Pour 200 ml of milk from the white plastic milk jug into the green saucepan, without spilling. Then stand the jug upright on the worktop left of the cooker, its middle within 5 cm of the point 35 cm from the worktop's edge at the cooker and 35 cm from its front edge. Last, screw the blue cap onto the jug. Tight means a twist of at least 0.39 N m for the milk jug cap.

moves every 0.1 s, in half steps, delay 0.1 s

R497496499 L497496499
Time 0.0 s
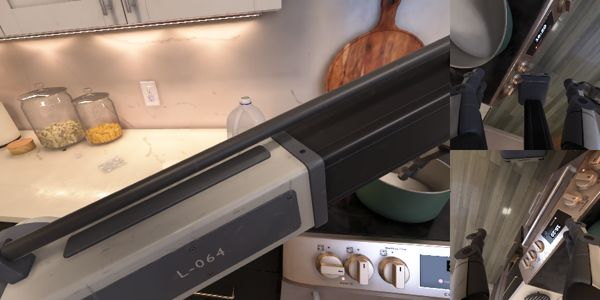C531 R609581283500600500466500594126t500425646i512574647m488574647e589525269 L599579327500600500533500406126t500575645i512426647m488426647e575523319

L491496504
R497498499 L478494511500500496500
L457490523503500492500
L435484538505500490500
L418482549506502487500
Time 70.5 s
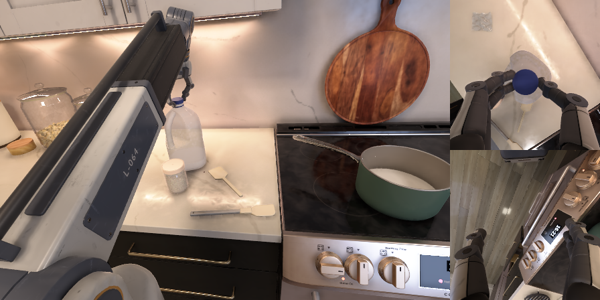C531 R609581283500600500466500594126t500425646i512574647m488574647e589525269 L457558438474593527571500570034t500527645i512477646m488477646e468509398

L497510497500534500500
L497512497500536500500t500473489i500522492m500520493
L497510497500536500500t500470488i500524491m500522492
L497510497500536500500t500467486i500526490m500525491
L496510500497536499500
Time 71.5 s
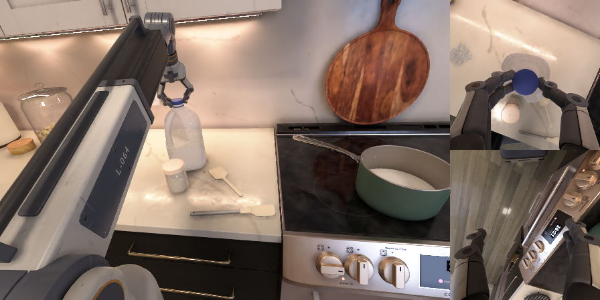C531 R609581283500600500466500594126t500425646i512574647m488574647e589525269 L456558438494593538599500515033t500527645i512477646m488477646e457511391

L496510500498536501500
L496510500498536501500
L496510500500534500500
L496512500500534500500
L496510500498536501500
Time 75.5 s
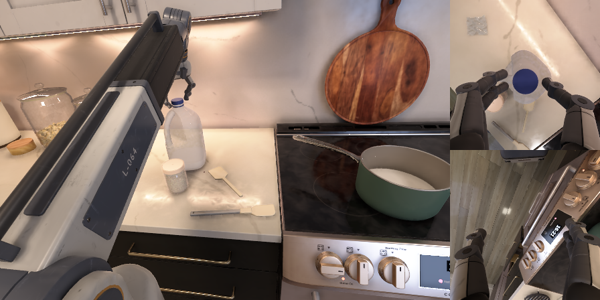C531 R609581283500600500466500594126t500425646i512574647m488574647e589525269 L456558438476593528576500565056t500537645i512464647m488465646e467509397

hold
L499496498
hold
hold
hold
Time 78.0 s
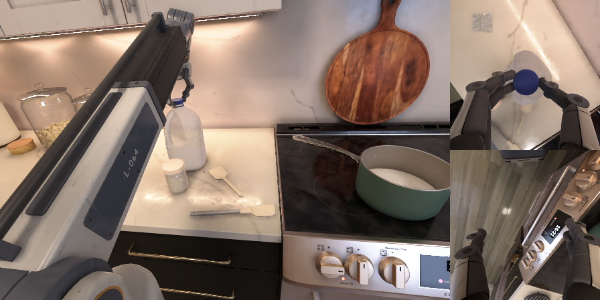C531 R609581283500600500466500594126t500425646i512574647m488574647e589525269 L456558438473593527571500571034t500529645i512478646m488477646e468510398

hold
hold
L499498496500508500500
L499504496500522500500
L496510495500532500500
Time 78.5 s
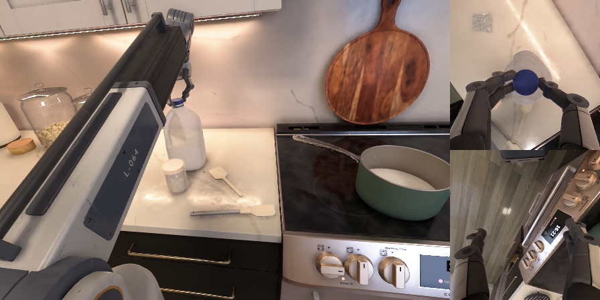C531 R609581283500600500466500594126t500425646i512574647m488574647e589525269 L456558438474593527572501569033t500528645i512478646m488478646e468510398

L496512495500536500500
L497512497500536500500
L497512497499536498500
L497512499497536499500
L497514499498534501500
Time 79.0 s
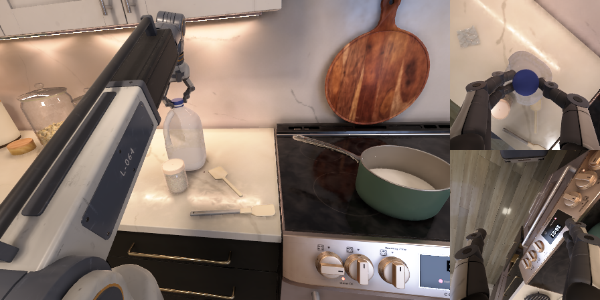C531 R609581283500600500466500594126t500425646i512574647m488574647e589525269 L456559438484592535590500543033t500528644i512478646m488477646e463511393

L496514500500534500500
L495514498500536500500
L495514498498536501500
L496514500497536499500
L496514500497536499500
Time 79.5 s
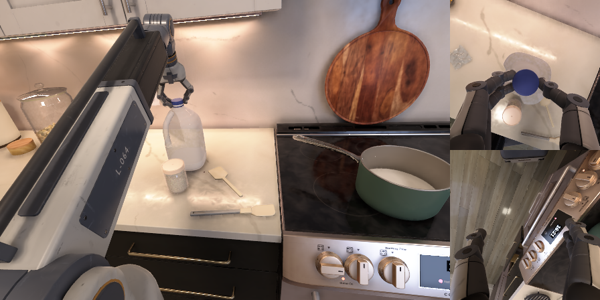C531 R609581283500600500466500594126t500425646i512574647m488574647e589525269 L456559438495592538599500512033t500527644i512478646m488478646e457511391

L496512500498536501500
L496514500498536501500
L496514500498536501500
L496514500498534501500
L496514500498534501500
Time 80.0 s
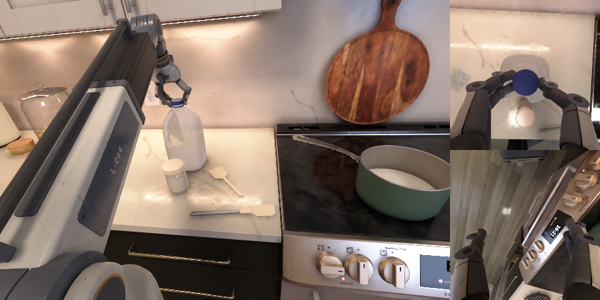C531 R609581283500600500466500594126t500425646i512574647m488574647e589525269 L456559438508592538598500479033t500527644i512478646m488478646e450511391

L497514499498536501500
L497514499498536501500
L497514499498528501500
L497514499498514501500
hold
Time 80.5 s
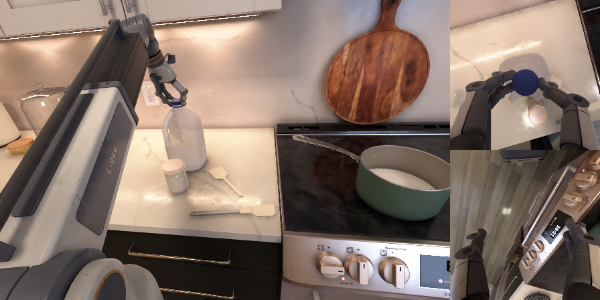C531 R608581283500600500466500594126t500425646i512574647m488574647e589525269 L456559438518592534587501451033t500527644i512478646m488477646e445511394

hold
L499496498t500484495i500514496m500513496
Lt500501500i500501500m500501500
L499498498t500501500i500499500m500499500
Lt500502500i500497500m500498500
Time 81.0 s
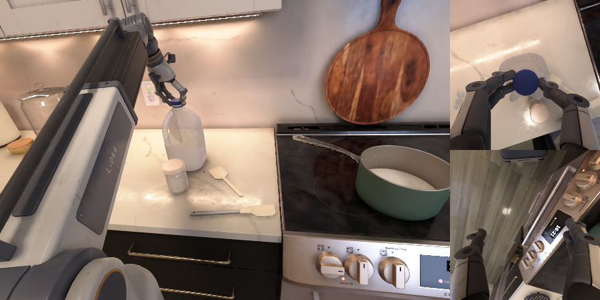C531 R608581283500600500466500594126t500425646i512574647m488574647e589525269 L456559438519592533586500450035t500529644i512477647m488477646e445510394

L499498498498490501500t500502500i500496500m500497500
L499496498498480501500t500507500i500489500m500490500
L501494497500472500500t500509501
L501494497500466500500t500506501
L499494498498462501500t500501501
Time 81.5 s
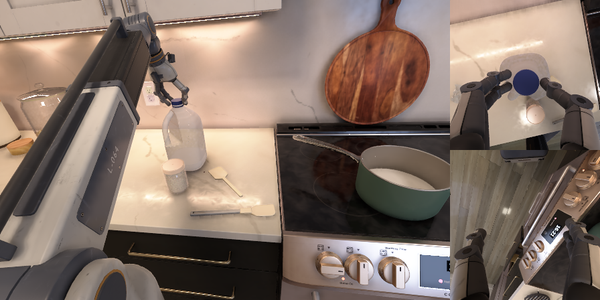C531 R608581283500600500466500594126t500425646i512574647m488574647e589525269 L456558438514593534592500461050t500535645i512468647m488469646e447510393

L501496497498462501500i500499500
L501496497500462500500
L501496497500462500500
L501496497501464502500
L503498497501464502500
